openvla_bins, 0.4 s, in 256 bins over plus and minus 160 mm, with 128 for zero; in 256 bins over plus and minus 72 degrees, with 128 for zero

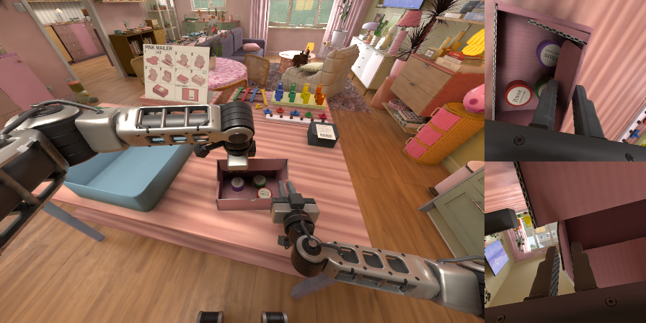R 133 74 501, 0 -55 83, -100 -2 -2, 16. L -14 3 495, -2 36 93, -4 -93 36, 19. Base. Head 0 45. Camera 1317, 0 -71 -71

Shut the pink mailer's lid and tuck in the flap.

174 101 156 123 147 94 44 128 160 132 164 128 129 43 128 128 128 128 128
